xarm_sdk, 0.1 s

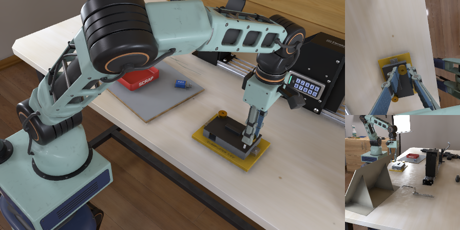R 380 -335 106, 0 1 -100, -100 -3 0, 24. Base. Camera -205 -543 697, 57 46 -68, 65 -76 4
arm.set_servo_cartesian([380.1, -335.2, 106.2, -180.0, 0.6, -88.4])
arm.set_gripper_position(147)
base.move(0.0, 0.0, 0.0)

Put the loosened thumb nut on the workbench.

arm.set_servo_cartesian([380.7, -348.1, 107.1, -179.9, 0.6, -113.7])
arm.set_gripper_position(1)
